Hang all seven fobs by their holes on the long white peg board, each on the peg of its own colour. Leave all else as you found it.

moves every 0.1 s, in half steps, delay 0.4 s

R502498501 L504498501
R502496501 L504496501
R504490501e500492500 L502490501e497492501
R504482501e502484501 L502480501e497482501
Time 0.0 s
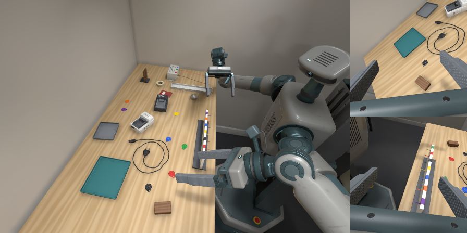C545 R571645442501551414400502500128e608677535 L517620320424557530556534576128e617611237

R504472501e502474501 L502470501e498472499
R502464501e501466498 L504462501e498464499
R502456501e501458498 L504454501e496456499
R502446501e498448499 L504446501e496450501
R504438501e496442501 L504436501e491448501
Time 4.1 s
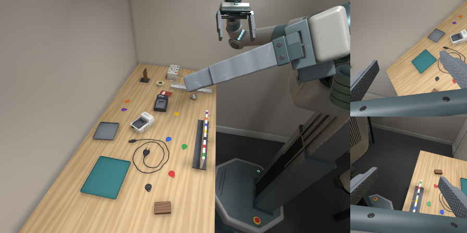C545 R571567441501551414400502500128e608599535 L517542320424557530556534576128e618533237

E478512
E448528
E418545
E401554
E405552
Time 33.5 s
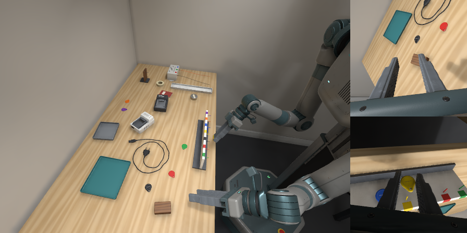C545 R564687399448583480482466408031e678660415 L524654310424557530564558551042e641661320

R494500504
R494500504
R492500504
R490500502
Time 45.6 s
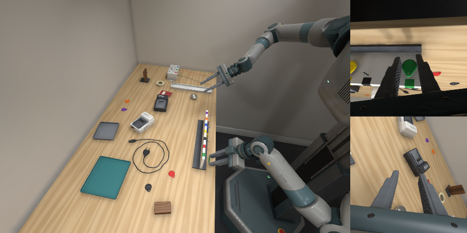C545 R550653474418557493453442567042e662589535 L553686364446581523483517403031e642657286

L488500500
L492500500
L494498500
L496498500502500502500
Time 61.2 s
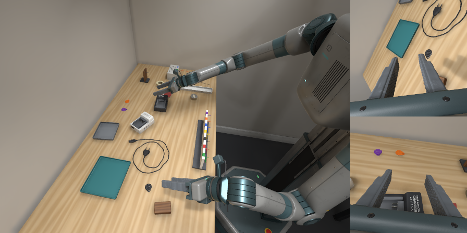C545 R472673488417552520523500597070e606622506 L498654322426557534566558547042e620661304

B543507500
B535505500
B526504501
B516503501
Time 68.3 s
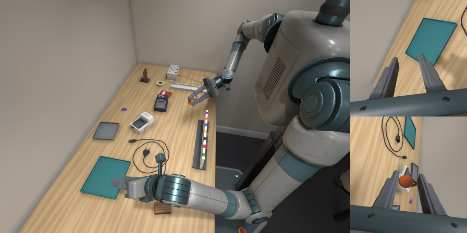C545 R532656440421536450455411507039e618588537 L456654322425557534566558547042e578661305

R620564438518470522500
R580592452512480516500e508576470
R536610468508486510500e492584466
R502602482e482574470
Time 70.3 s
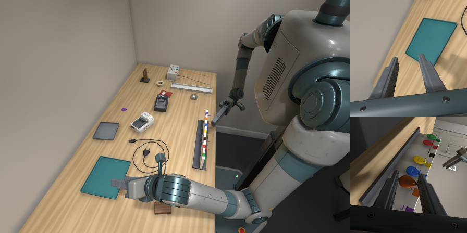C545 R564683424437530428487405471039e622603530 L456654322425557534566558547042e578661305

R488500500
R488500500
R488500500
R490500500
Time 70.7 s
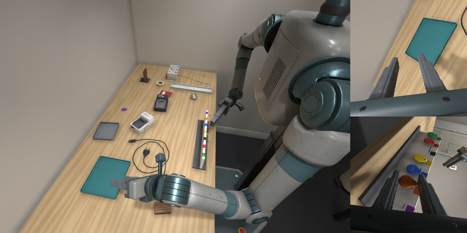C545 R563683425437530428487405471039e622603530 L456654322425557534566558547042e578661305

R492500500
R494500500
hold
hold
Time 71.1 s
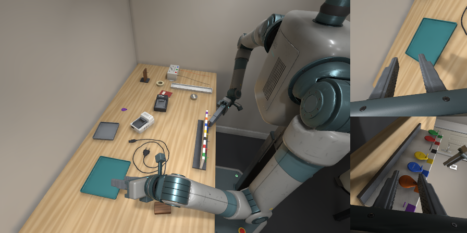C545 R560684425437530428488405471039e621603530 L456654322425557534566558547042e578661305

hold
hold
hold
hold
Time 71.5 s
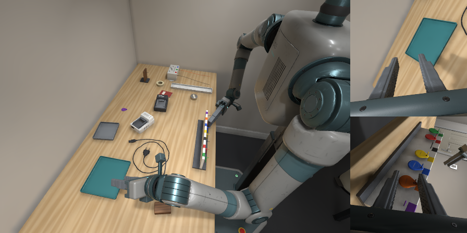C545 R559684425437530428487405471039e620603530 L456654322425557534566558547042e578661305

R502498496
hold
hold
hold
R502498498500500500511
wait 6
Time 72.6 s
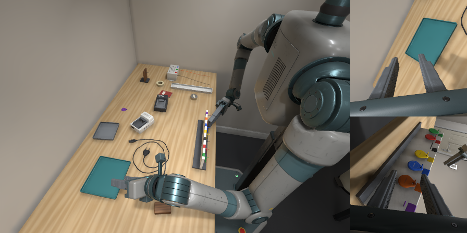C545 R559684425437530428487405471050e620603530 L456654322425557534566558547042e578661305

R522490506
R546478512
R568448524498502498500
R568418530496506496520
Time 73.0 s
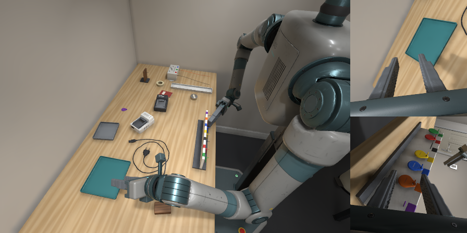C545 R559684425437530428487405471050e620603530 L456654322425557534566558547042e578661305

R540390538494512490500
R496378540490518486500
R442390544484528480500
R404414548480536474500
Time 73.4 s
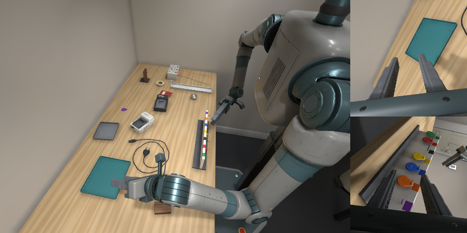C545 R565680427437531429487405471050e623598532 L456654322425557534566558547042e578661305

R380442552474542472500
R374462552472546470500
R374476550470548472500
R378482546470548472500
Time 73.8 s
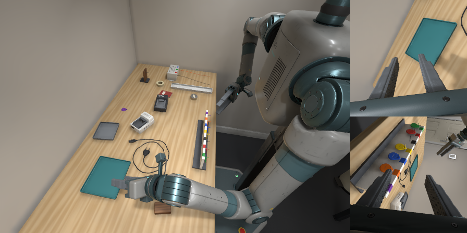C545 R567661435433533434476406478070e626579538 L456654322425557534566558547042e578661305

R380490544470548474500
R380492542468548476500
R376494542468550478500e454548494
R372496542466552478500
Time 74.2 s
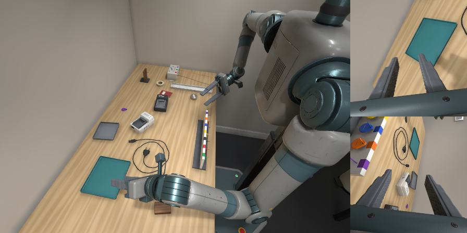C545 R548653443424536446458409498070e623575540 L456654322425557534566558547042e578661305

R364496540464554478500
R360496538462554480500
R354496530460556482500
R354496522460558484500
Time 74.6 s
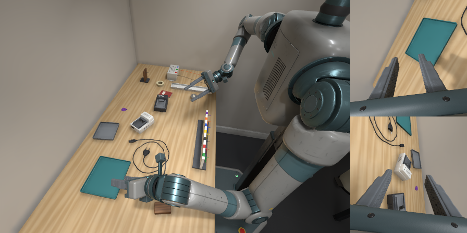C545 R526652451417540461447420529070e618581539 L456654322425557534566558547042e578661305

R352496506460560486500
R354498494458560488500
R356512488458560490500
R360526490458560492500
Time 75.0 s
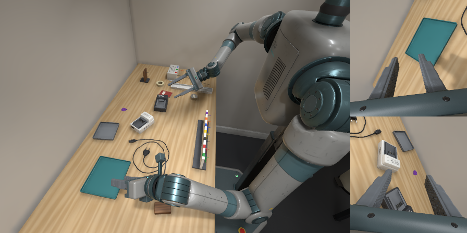C545 R498651459413546481454440566070e605592536 L456654322425557534566558547042e578661305

R364546500458562494500
R370560508460560498500
R376574518466554500500
R382582522472546500500
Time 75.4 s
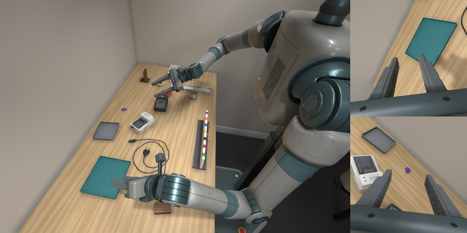C545 R472652459414550500479464591070e583609524 L456654322425557534566558547042e578661305

R388586526478536502500
R398584526484526502500
R418572524490516502500
R440554520
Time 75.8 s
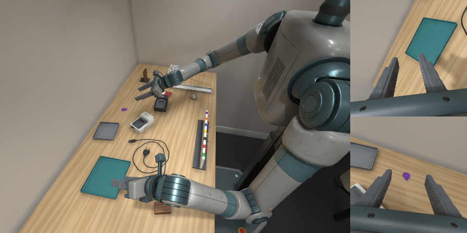C545 R451660459418555515508486599070e566623506 L456654322425557534566558547042e578661305

R466532514
R488516506500502500500
R500504502
hold
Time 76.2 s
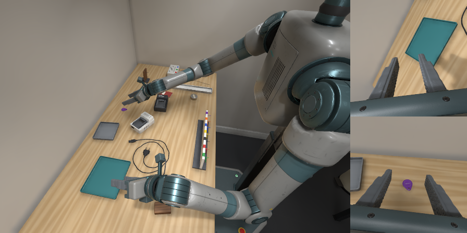C545 R431675464422558524529499596070e554629491 L456654322425557534566558547042e578661305

hold
hold
hold
R500498500
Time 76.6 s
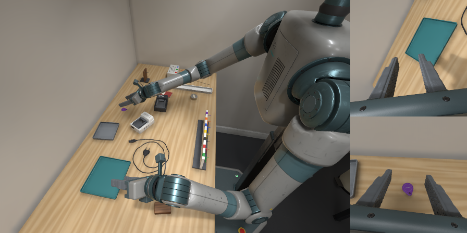C545 R424681466422558525531501595070e551629487 L456654322425557534566558547042e578661305

hold
hold
R502498500
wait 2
R494516506502500500473
R484536512
R478554514502500502500
R480560514
